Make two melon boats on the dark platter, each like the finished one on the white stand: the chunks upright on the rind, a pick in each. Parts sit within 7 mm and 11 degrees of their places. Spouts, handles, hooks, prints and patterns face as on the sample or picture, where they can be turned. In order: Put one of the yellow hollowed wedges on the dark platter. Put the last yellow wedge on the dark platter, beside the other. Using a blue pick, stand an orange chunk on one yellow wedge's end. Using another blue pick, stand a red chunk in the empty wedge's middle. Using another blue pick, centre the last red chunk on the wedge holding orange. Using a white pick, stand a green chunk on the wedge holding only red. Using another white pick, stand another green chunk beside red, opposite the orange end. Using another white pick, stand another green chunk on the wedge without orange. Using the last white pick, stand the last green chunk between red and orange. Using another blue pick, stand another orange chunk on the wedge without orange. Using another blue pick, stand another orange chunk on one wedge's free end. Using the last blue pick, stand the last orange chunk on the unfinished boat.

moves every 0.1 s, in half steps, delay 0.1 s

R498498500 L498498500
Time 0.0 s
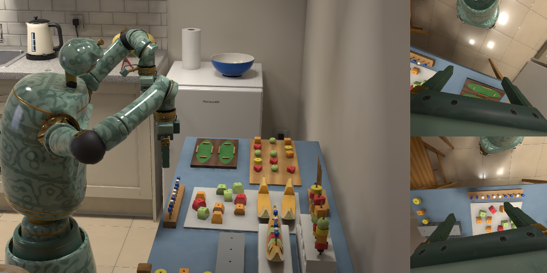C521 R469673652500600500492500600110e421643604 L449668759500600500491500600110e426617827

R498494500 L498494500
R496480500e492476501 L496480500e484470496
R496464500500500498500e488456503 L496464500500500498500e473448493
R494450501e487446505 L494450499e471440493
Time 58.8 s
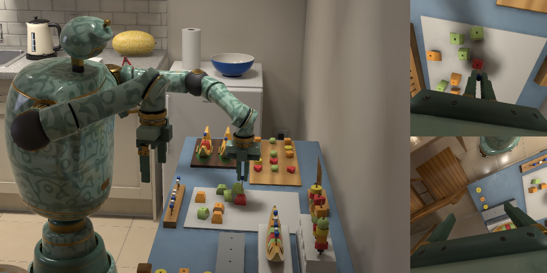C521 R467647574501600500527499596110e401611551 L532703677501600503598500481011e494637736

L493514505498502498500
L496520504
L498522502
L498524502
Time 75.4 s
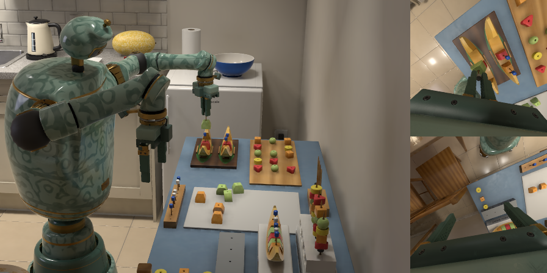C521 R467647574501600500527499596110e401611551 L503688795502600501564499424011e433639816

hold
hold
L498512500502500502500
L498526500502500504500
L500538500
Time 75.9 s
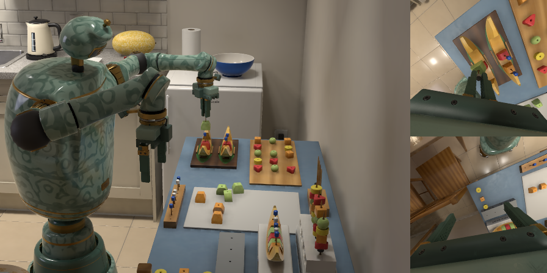C521 R467647574501600500526499596110e401611551 L502691795500600502565501424011e433639816

L500542500
L498544500
L500542500
L500542500
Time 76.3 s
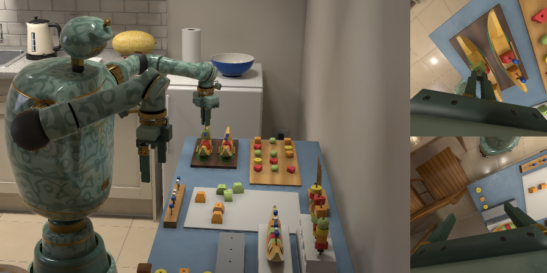C521 R467647574501600500526499596110e401611551 L503701795500600502564502424011e434639816

L500542500
L500530498
L498514498500500500507
L498504500
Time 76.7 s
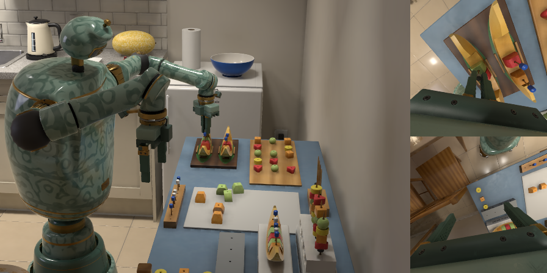C521 R467647574501600500527499596110e401611551 L503707795500600502564502424018e435639816

hold
hold
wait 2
L500484500
L498468498
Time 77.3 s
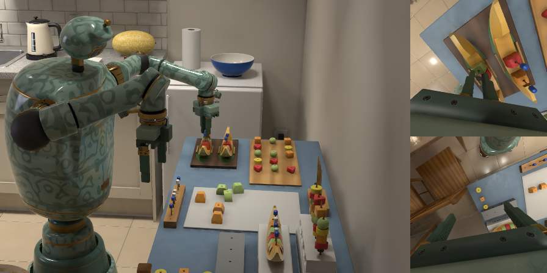C521 R467647574501600500527499596110e401611551 L503706795500600502564502424018e435639816

L495456487
L491450473500498500508
L484456444500496500500
L480468417500492500500
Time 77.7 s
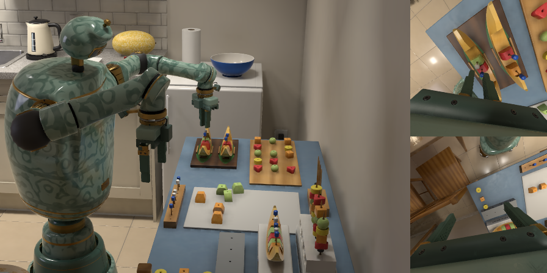C521 R467647574501600500527499596110e401611551 L501697788500600502566501425026e434638816

L477480405500490502500
L473490400498486502500
L474496398498484502500
L472498396498482502500
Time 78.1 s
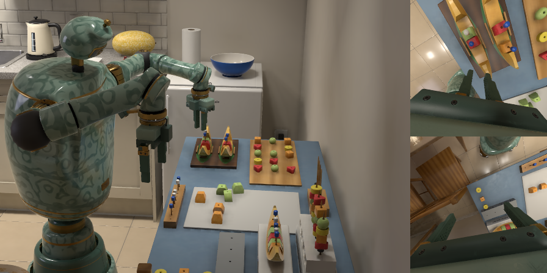C521 R467647574501600500527500596110e401611551 L496694766500600502573501432026e442636814

L472500396498480502500
L474504398498480502500e568480468
L474506398498480500500e576476457
L474506398498480500500e579472449
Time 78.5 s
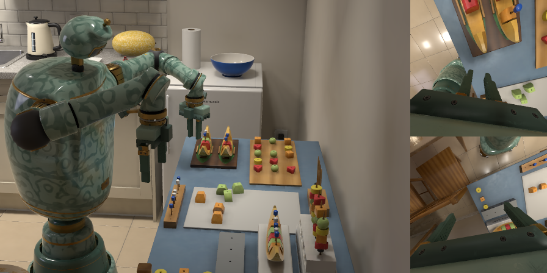C521 R467647574501600500527500596110e401611551 L491694743500600502582500443026e457632806

L474508398498482502500e579478441
L476508398498482502500e581480429
L474512398498480500500
L474516398498480500500
